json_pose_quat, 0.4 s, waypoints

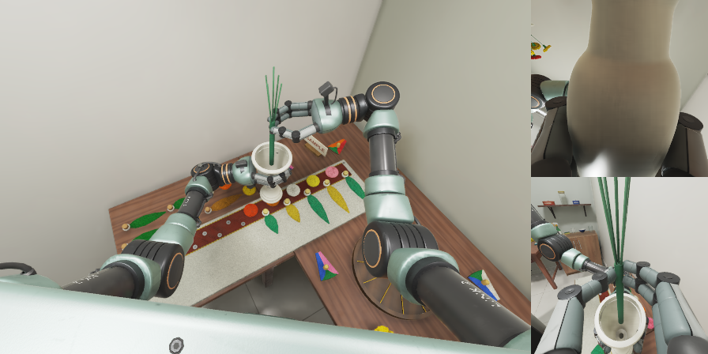R 542 33 398, -23 96 -18, 97 24 2, 6, tips 0 -12 144, 12 12 146, -12 11 146. L 545 2 249, 17 -96 20, 98 17 -2, 45, tips 0 35 144, 12 -24 145, -12 -30 145. Base. Camera 125 8 823, 54 6 -84, 12 -99 0
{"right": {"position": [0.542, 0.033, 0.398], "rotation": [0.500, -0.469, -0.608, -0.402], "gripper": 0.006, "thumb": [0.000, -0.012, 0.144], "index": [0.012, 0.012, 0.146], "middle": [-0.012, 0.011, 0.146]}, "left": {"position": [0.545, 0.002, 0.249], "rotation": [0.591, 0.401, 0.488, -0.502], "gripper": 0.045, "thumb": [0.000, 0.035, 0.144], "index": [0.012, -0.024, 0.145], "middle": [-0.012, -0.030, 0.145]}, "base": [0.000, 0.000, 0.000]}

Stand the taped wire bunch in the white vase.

{"right": {"position": [0.541, 0.032, 0.333], "rotation": [0.512, -0.470, -0.596, -0.402], "gripper": 0.000, "thumb": [0.000, 0.007, 0.135], "index": [0.012, -0.003, 0.139], "middle": [-0.012, -0.004, 0.139]}, "left": {"position": [0.545, 0.002, 0.250], "rotation": [0.591, 0.401, 0.489, -0.501], "gripper": 0.030, "thumb": [0.000, 0.009, 0.138], "index": [0.012, -0.013, 0.144], "middle": [-0.012, -0.006, 0.138]}}
